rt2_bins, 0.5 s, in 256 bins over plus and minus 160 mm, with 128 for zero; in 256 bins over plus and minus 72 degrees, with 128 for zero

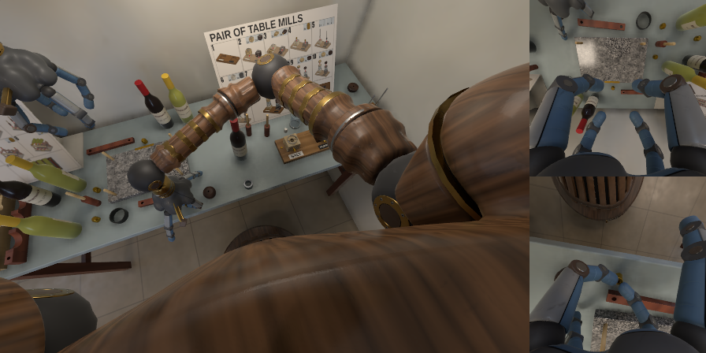R 372 198 881, 0 0 -100, 57 82 0, 8, tips 0 -13 163, 131 0 169, 1 14 163, -132 0 169. L 603 353 1188, 1 -1 -100, -72 70 -1, 76, tips 0 48 179, 48 0 179, 0 -48 179, -48 0 179. Base. Camera 91 -15 1621, 36 -13 -92, -34 -94 0

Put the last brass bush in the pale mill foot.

0 125 90 194 127 122 119 255 128 129 127 119 128 133 128 127 127 133 128 131 128 128 128 128 128 128 155 128 128 128 128 128 128 128 128 128 128 128 128 128 128 128
